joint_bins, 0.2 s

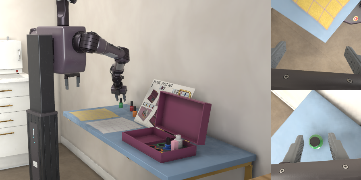R joints 74 -5 -108 50 -39 -15 113, 620 117 63, 43 25 -87, 50 -87 0, 46. L joints 114 75 -129 140 -75 -8 76, 296 271 181, 0 -1 -100, -96 -27 0, 110. Torso joints 813. Base. Camera -1158 -1817 607, 70 70 -18, 71 -71 0

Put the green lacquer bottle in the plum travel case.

128 128 128 128 128 128 128 13 128 128 128 128 128 128 128 255 128 128 128 128
